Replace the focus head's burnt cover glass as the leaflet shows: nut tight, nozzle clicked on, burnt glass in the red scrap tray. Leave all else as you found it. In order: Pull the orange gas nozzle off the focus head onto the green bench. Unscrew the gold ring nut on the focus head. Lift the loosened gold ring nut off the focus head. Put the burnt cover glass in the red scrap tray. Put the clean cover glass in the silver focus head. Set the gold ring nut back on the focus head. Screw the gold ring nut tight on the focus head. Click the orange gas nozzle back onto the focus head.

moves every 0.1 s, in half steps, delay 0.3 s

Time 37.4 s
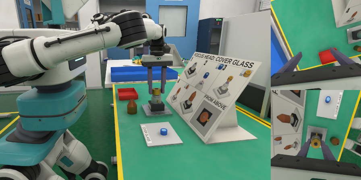C517 R525563440501600500400501492047e498496369 L516542519500600500501500400128e443477538

R500500500500604500500
R500500500500604500500
R500500500500604500500
R500500500500602500500e492482499
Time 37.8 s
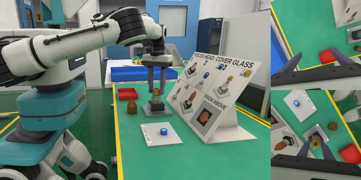C517 R525563440500600499425501566047e497494370 L516542519500600500501500400128e443477538

R500500500500602500500
R500498500500604500500
R500500500500604500500
R500500500500602500500
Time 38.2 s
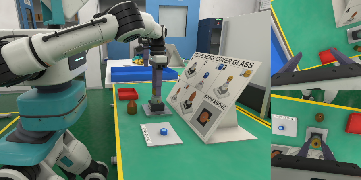C517 R525563440500600499494501600047e496491371 L516542519500600500501500400128e443477538

R500500502500602500500
R500500500500604500500
R500498500500602500500
R500500500500590500500
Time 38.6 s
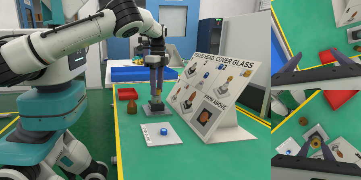C517 R525563440500600500567500574047e495488372 L516542519500600500501500400128e443477538

R500500500500574500478
R500500500500546500500
R500500500500520500500
hold
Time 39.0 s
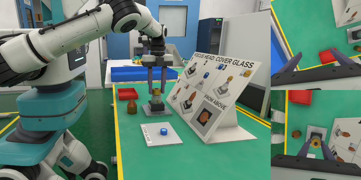C517 R525563440500600500599500511047e493485373 L516542519500600500501500400128e443477538

R500500500500496500500
R500500500500470500500
R500500500500440500500
R500500500500416500500
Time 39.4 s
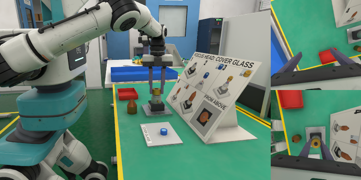C517 R525563440500600500600500497039e492484373 L516542519500600500501500400128e443477538

R500500500500402500500
R500500500500398500500
R500500500500396500500
R500500500500396500500
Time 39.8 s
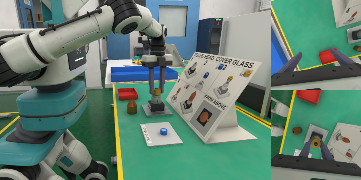C517 R525563440500600500589500545039e494486372 L516542519500600500501500400128e443477538

R498500500500396500500
R498500500500396500500
R498500500500396500500e503506496
R498500500500398500500
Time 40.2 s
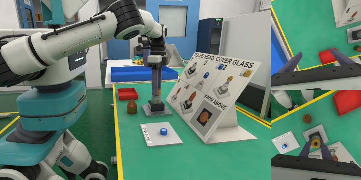C517 R525563440500600500530500595039e495489371 L516542519500600500501500400128e443477538

R498500500500398500500
R498500498500396500500
R498500498500396500500
R500500498500396500500
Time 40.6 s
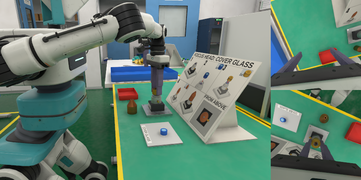C517 R525563440500600500453500589039e496492371 L516542519500600500501500400128e443477538

R500500498500396500500
R500500498500396500500
R500500498500396500500
R500500498500398500500
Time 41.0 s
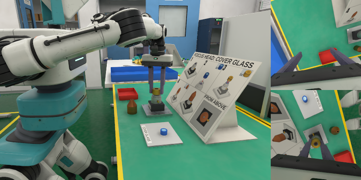C517 R525563440500600500404500528039e497495370 L516542519500600500501500400128e443477538

R500500498500398500500
R500500498500396500500
R500500498500396500500
R500500498500396500500
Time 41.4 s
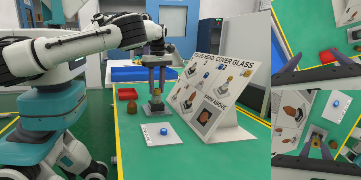C517 R525563440500600500412500452039e498497370 L516542519500600500501500400128e443477538

R500500498500396498500
R500500500500398498500
R500500500500398500500
R500500500500396500500
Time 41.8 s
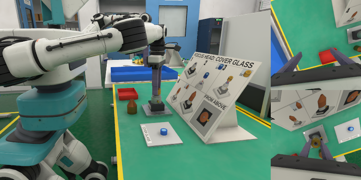C517 R525563440500600500474500404039e499499370 L516542519500600500501500400128e443477538

R500500500500398500500
R500500500500410500500
R500500500500426500514
R500500500500454500508
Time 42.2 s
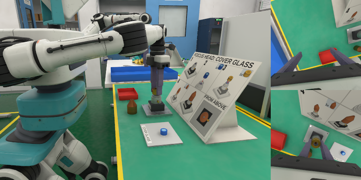C517 R525563440500600500550500413039e499501370 L516542519500600500501500400128e443477538

R500500500500480500500
R500500500500492500500
hold
hold
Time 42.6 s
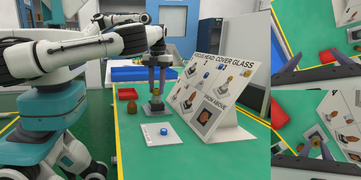C517 R525563440500600500584500445039e499502370 L516542519500600500501500400128e443477538

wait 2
R500500500500532500500
R500500500500564500500
R500500500500584500500e498488500
R500500500500598500500
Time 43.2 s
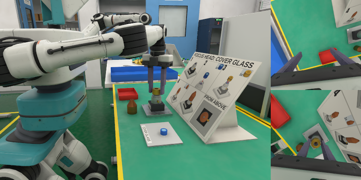C517 R525563440500600500585500447047e499502370 L516542519500600500501500400128e443477538

R500500500500604500500
R500500500502604500500
R500500500502602500500
R500500500500602500500
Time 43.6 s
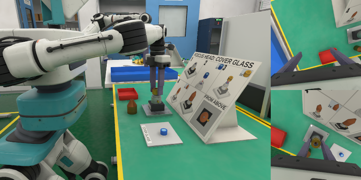C517 R525563440500600500539500408047e499500370 L516542519500600500501500400128e443477538

R500500500500604500500
R500500500500604500500
R500500498500604500500
R500500500500604500500
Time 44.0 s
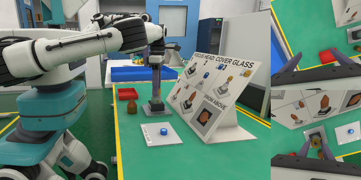C517 R525563440500600500462500408047e499499369 L516542519500600500501500400128e443477538

R500500500500602500500
R500498500502602500500
R500498500502604500500e497484504
R500500500500604500500
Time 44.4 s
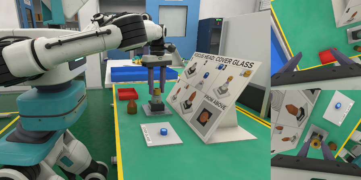C517 R525563440501600500407500463047e498497370 L516542519500600500501500400128e443477538

R500500502500604500500
R500500500500604500500
R500500498500602500500
R500500500500602500500
